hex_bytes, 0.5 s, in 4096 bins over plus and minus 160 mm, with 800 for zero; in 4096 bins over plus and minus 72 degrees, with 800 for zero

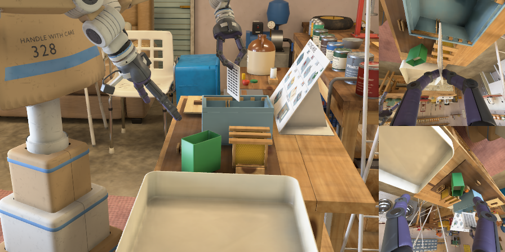R -70 343 1040, 46 84 29, -53 0 85, 126, tips 0 -74 146, 0 74 147. L 136 332 1418, 15 82 -56, 97 -1 24, 0, tips 0 6 146, 0 -8 146. Base. Camera 608, 0 35 94, 100 0 0

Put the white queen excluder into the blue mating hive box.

8017FA803800800800000800800800800800800A6D82377E8C87F791FFFF800800800800800800800800800
